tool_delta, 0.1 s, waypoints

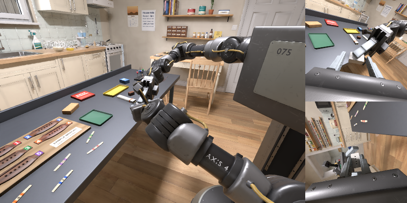R -41 273 532, -29 33 -90, 6 94 33, 23. L -38 275 523, -29 31 91, 92 -18 35, 62. Camera 401, 1 44 90, 100 -2 0

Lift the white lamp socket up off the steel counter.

R500500500500500500477 L500499500501500501460
